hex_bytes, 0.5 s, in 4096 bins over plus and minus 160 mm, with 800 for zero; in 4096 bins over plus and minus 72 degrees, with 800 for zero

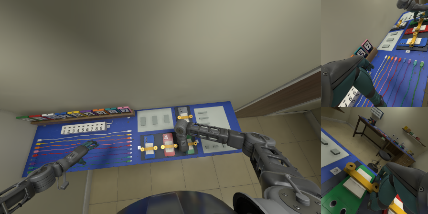R 161 837 22, 0 100 -1, 22 -1 -97, 22, tips 17 21 107, 17 73 107, 6 43 74, -10 40 66. L -423 708 -27, 0 100 0, -44 0 -90, 96, tips 15 12 123, 21 -106 124, 4 -106 125, -13 -107 122. Base. Head -9 69. Camera 864, 0 93 36, 100 0 0

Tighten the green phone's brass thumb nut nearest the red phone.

7F97E4817800800800E2180D8747F38097887FA8008008008008077F3800800800800800800000800800800800800800800800800800800800800800800800800
